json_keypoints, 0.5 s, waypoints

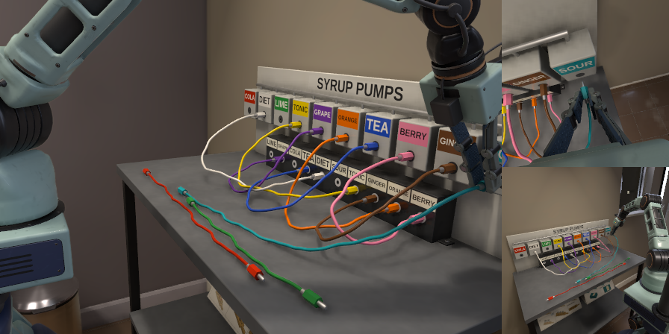R 673 -341 1037, 50 -1 -87, -1 -100 0, 15. Base. Camera 49 -727 1221, 47 84 -27, 88 -48 2
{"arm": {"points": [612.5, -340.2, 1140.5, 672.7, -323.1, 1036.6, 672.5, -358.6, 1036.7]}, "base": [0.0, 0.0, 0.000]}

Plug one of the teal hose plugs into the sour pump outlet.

{"arm": {"points": [617.9, -339.0, 1139.5, 677.8, -329.5, 1035.5, 677.7, -349.5, 1035.5]}, "base": [0.0, 0.1, 0.000]}
